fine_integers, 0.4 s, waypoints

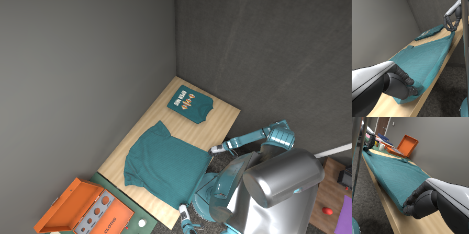R 230 -179 59, 4 28 -96, 85 50 18, 0, tips 13 36 125, 21 47 124, 5 51 125. L 214 226 51, 5 -29 -96, -88 44 -18, 0, tips 15 -40 125, 22 -52 126, 4 -45 125. Base. Camera 279 205 1385, 25 -34 -91, -83 -55 -2
23020,-17880,5907,-14688,-26274,-4107,0,1298,3552,12467,2114,4667,12444,533,5124,12531,21429,22569,5130,15552,-25754,4176,0,1531,-4028,12455,2184,-5155,12605,399,-4532,12472,0,0,0

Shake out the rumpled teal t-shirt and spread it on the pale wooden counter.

23374,-14896,7630,-11479,-28055,-2959,0,2089,7853,10022,1770,2063,10875,493,3655,11712,21863,20677,6215,12501,-27660,3040,0,2140,-8159,9940,1788,-2181,10919,550,-3335,11662,-5,13,-1
